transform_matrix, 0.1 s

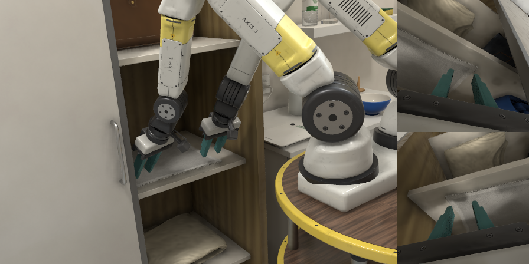R 537 182 870, 57 -2 -82, 4 100 0, 40. L 542 416 870, 54 18 -82, -31 95 0, 40. Camera -485 808 1340, 82 -47 -32, -52 -85 -8
right matrix: -0.822 0.041 0.568 0.537 0.033 0.999 -0.024 0.182 -0.568 -0.001 -0.823 0.870; gripper: 0.040
left matrix: -0.784 -0.312 0.538 0.542 -0.257 0.950 0.177 0.416 -0.566 0.000 -0.825 0.870; gripper: 0.040

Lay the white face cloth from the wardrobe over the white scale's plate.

left matrix: -0.784 -0.311 0.538 0.543 -0.257 0.950 0.176 0.414 -0.566 0.000 -0.825 0.871
